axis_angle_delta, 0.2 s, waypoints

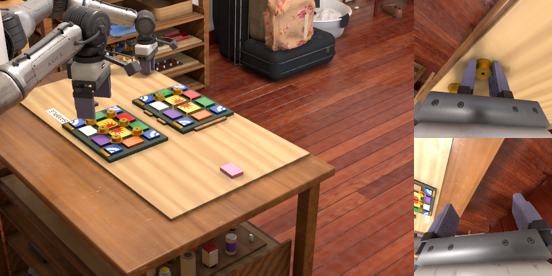R 460 -202 358, 0 0 -100, 0 -100 0, 94. L 308 727 28, 0 0 -100, -10 -99 0, 25. Base. Camera 941 -1415 991, -17 85 -49, 98 19 -1

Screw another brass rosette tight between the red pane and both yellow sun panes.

right position: 0.0 0.0 0.0
left position: 0.0 0.0 0.8; gripper: 1.7
base: 0.0 0.0 0.0
